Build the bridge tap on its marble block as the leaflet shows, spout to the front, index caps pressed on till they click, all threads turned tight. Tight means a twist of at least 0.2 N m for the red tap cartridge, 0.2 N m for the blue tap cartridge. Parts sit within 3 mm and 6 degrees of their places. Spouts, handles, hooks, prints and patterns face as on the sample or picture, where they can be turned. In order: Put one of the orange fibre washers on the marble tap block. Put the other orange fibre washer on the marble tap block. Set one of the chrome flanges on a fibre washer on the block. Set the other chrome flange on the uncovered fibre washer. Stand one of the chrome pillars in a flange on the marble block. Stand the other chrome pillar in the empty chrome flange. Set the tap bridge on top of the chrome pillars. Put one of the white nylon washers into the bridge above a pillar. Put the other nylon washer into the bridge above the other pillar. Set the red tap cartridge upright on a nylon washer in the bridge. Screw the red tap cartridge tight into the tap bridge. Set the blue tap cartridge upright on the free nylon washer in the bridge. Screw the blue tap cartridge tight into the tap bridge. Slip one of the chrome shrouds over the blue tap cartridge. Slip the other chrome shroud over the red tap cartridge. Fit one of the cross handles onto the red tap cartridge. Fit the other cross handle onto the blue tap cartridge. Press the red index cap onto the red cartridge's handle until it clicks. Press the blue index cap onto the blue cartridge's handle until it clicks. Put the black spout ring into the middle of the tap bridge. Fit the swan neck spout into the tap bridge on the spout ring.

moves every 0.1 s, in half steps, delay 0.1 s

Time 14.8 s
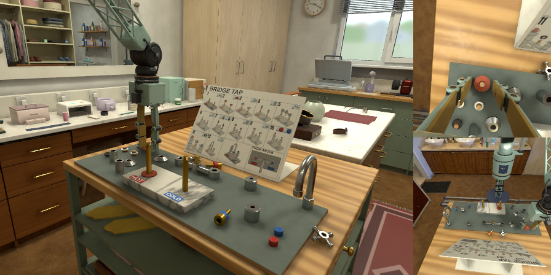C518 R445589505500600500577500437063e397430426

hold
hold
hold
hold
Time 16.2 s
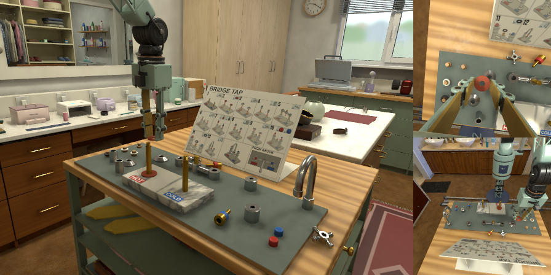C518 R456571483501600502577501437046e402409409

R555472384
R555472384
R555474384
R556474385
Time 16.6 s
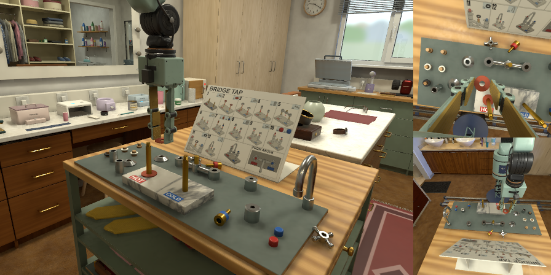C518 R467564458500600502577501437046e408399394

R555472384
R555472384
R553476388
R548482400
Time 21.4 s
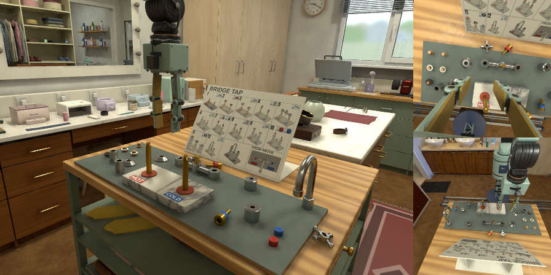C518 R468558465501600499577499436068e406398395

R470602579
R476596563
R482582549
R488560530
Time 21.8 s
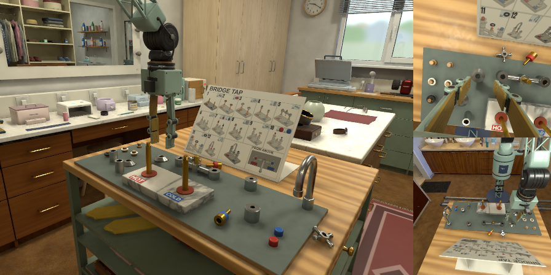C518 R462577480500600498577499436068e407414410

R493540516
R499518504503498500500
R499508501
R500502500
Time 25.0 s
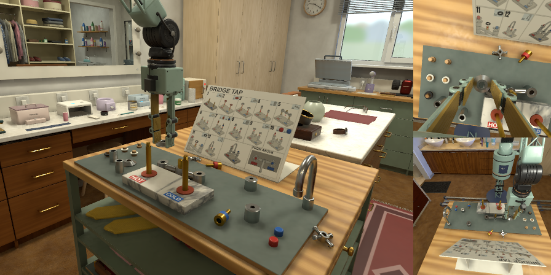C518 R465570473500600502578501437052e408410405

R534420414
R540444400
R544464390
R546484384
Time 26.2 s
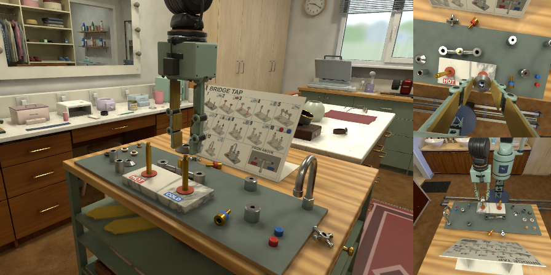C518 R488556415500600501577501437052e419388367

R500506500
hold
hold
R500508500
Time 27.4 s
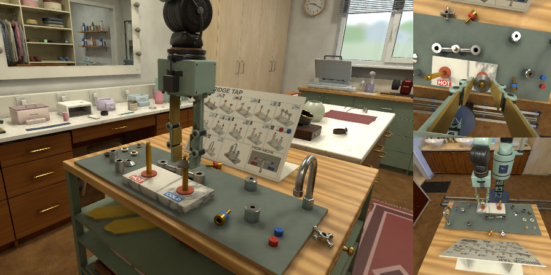C518 R488567415500600500577500437052e422393370

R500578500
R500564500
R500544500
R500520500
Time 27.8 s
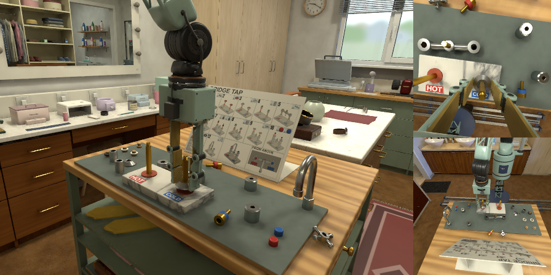C518 R488581415500600500577500437052e428403374

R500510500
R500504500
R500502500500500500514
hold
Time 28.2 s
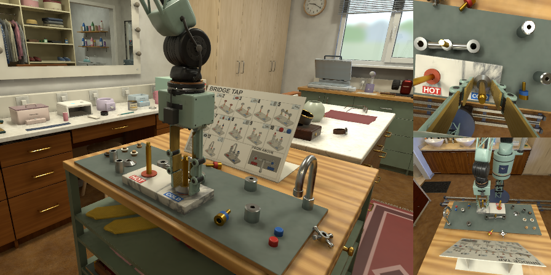C518 R488584415500600500577500437052e430404375

hold
hold
hold
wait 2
R500480500
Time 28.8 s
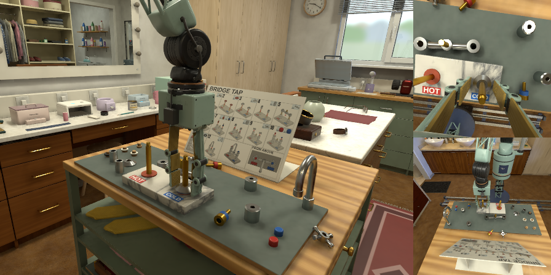C518 R488584415500600500577500437066e430405375

R500458500
R500422500
R499398501500498500500
R490380510500494500500
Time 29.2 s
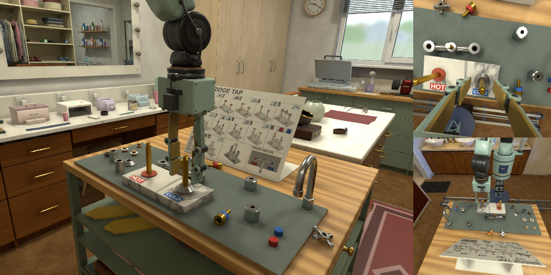C518 R488572415501600500577500437066e426399373

R475382523499488501500
R453412549499476501500
R431442573499464501500
R418472587497460503500
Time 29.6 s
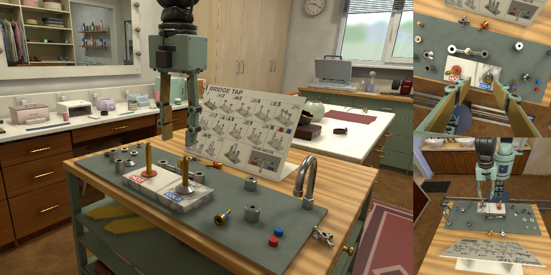C518 R481551422501600501585499447066e414385369

R412490593497460503500
R414502594500460503500
R412506593500460503500
R416522589501458501500
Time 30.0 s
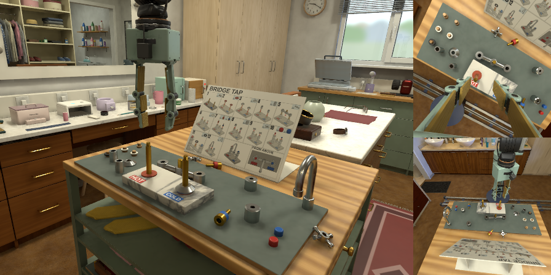C518 R463548441501600499597499474066e402383379

R419542586503458503500
R427566577503458503500
R437584570503458503500
R445598558503460503500
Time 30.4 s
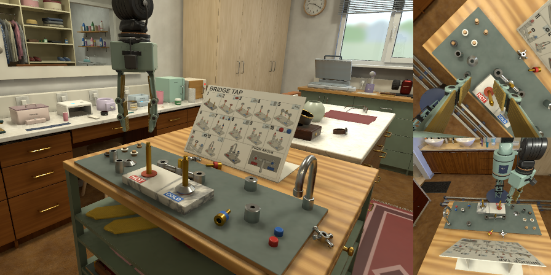C518 R448556457501600499600499501066e395388393

R452602551503462503500
R459592541504468501500
R468578533503476500500
R479554519503486500500
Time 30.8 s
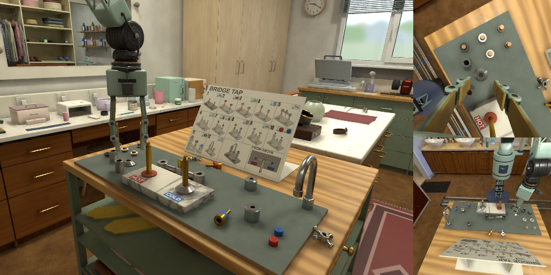C518 R436578469500600499595500531066e394401407

R490536510503492500500
R499516501
R500506500
hold
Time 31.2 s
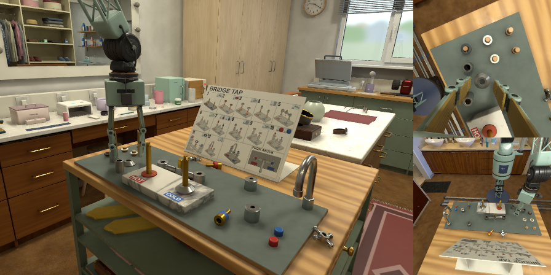C518 R434584471500600499593500536066e394406412

hold
R500512500
R500522500
R500530500
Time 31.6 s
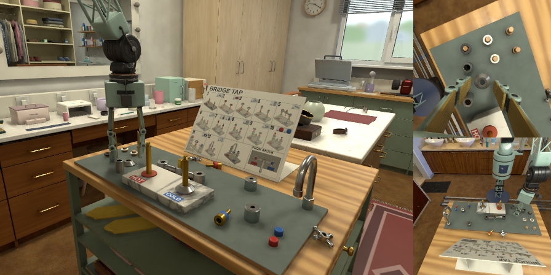C518 R434586471500600500593500536066e395406412

R500526500
R500516500
R500508500
R500504500
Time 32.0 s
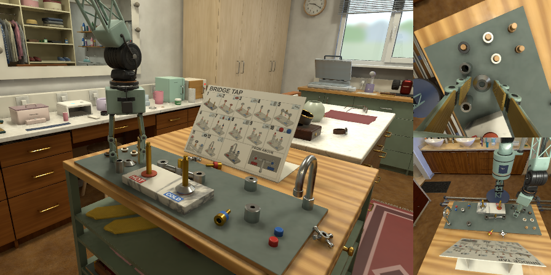C518 R434591471500600500593500536066e396410414

R500504500501500501476
hold
R500502500500500500500
hold
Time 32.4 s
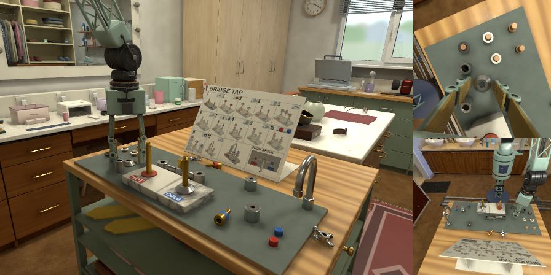C518 R435591471500600501593500536062e397410414

R500502500
hold
hold
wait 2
R500486497
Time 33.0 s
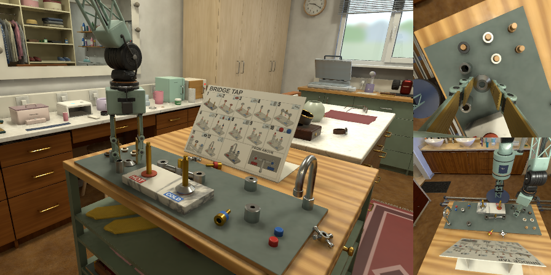C518 R434591471500600500593500536052e397410414

R501464496500504500500
R511428486500514500500
R521402475500522500500
R526390467499526501500
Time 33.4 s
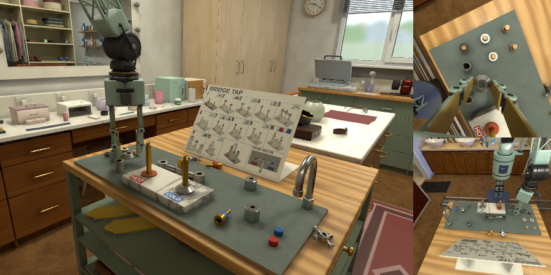C518 R436581469500600501596499529052e395405410

R530390460499530501500
R541404448499532501500
R552420433499532501500
R563452419497532503500
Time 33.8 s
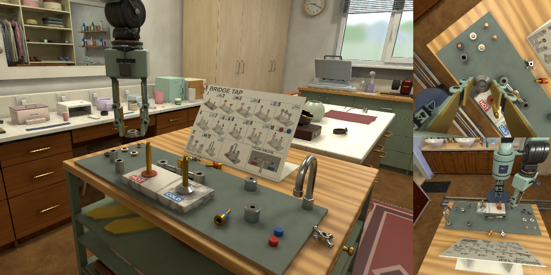C518 R443559459500600502600499508052e393389396

R567480412496530502500
R563498419497526500500
R550506435499520499500
R529516461
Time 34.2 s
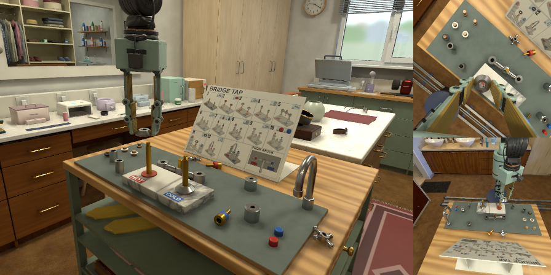C518 R456554442499600502599501487052e400384384

R511522486497504497500
R501516499
hold
hold
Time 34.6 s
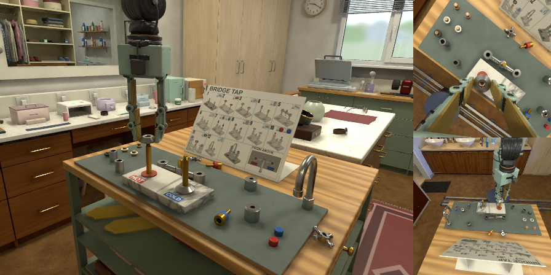C518 R459558439500600501599500484052e403385382

hold
R501510499
R501520499499500501500
R501522499
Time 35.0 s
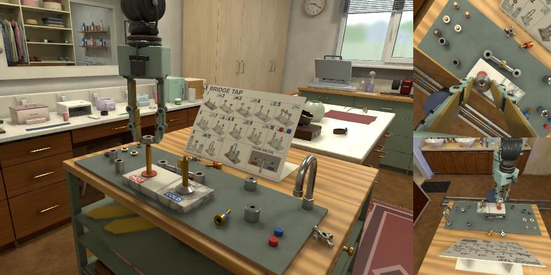C518 R459559439500600501599500484052e403386383

R500516500
R500510500
R500514500
R500532500
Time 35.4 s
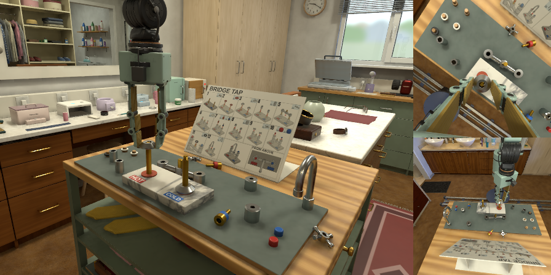C518 R459562439500600500599500484052e405388384

R500556500
R500574500
R500578500
R500564500
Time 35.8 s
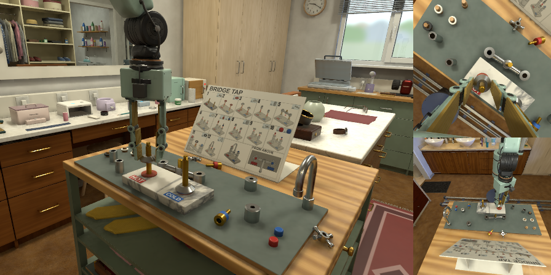C518 R459573439499600500599501484052e409394388

R500544500
R499520499
R500510500
R500504500
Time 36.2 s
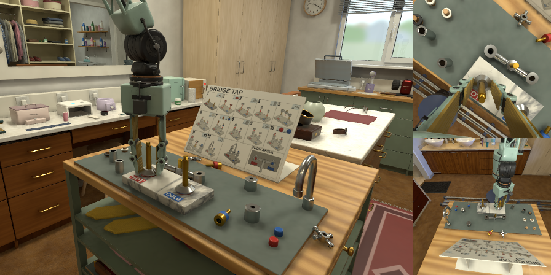C518 R459583439500600500599500484052e412401392

R500502500500500500514
hold
hold
hold
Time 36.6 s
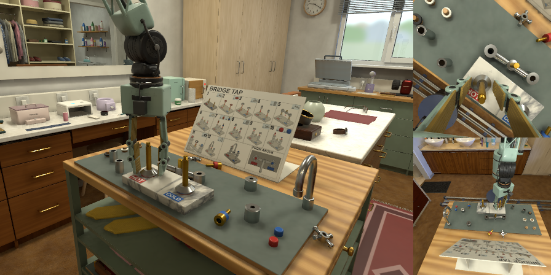C518 R459584439500600500599500484066e412401392

hold
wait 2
R500484500
R500462500
R500426500
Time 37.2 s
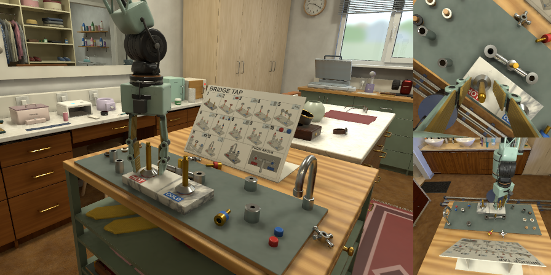C518 R459582439500600500599500484066e412400392

R500402500
R497384500
R490390507499498501476
R467428532499494501500
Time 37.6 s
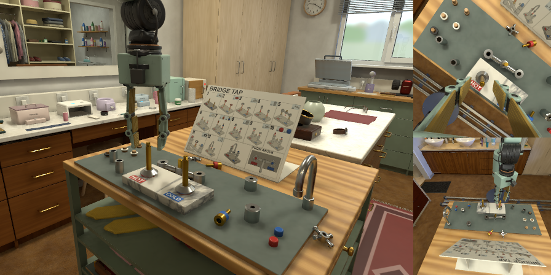C518 R459560439501600501599500484066e405388384

R441476560499488501500
R424522577499486501500
R420546579499484501500
R422556577499484501500
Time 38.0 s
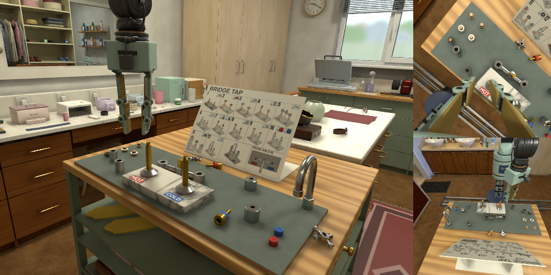C518 R446557451500600500600500492042e396384388

R422554577501484501500
R423554576501486501500
R426552573501486501500
R435552563503488500500
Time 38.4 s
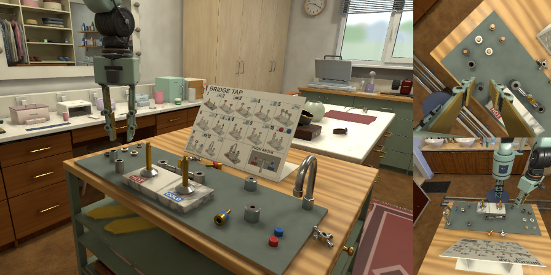C518 R430568467500600498600500503042e389392402

R449544548504490501500
R468534531504494501500
R485526516
R496514504
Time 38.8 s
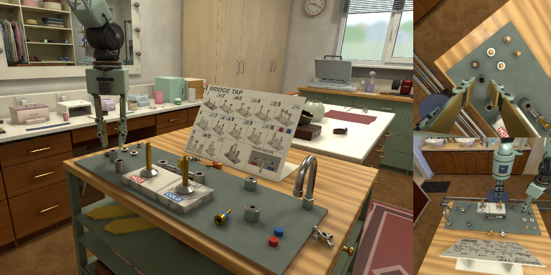C518 R420577476501600499600500510042e384399412

R500502500
hold
hold
R500510500
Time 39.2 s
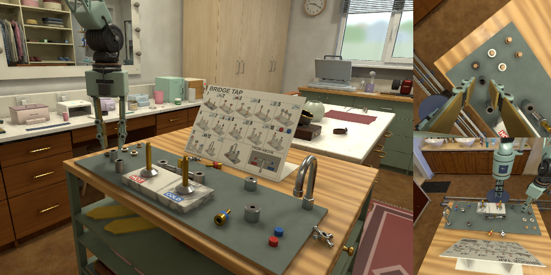C518 R420578476500600500600500510042e384400413

R499522501
R499536501
R500542500
R500538500
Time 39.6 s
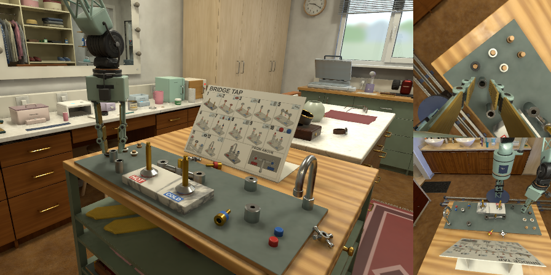C518 R419583476500600500600500509042e385403415

R500526500
R499514499
R500510500
hold
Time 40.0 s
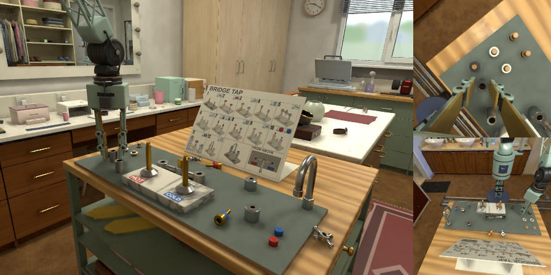C518 R419588476500600500600500509042e386407417

R500502500
R500500500500498500474
hold
hold
